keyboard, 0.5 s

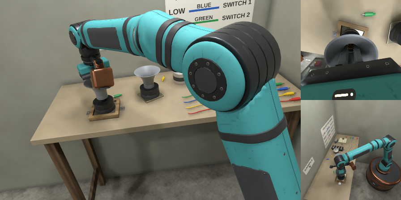R -247 409 733, 0 100 0, 86 0 51, 17. Camera 514, -6 55 84, 99 11 0

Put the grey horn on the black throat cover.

> a1 f7 z4
